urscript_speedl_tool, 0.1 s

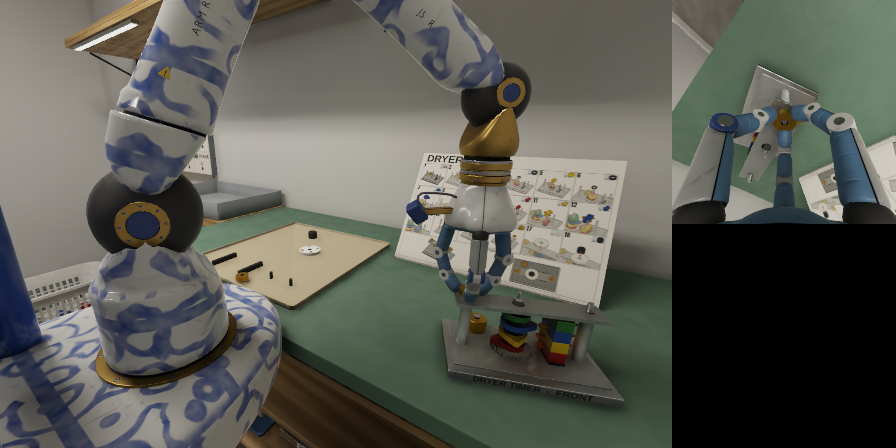R 189 210 392, 0 100 0, 32 0 95, 21, tips 0 -18 145, 17 8 146, -16 10 146. Base. Camera 320, 0 29 96, 100 0 0

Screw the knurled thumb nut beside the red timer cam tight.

speedl(in_tool([0.007, 0.008, 0.000, 0.01, 0.04, 2.26]), a=5)
rq_move(244)
set_thumb([0.000, 0.000, 0.000])
set_index([0.000, 0.000, 0.000])
set_middle([0.000, 0.000, 0.000])
set_base([0.000, 0.000, 0.00])
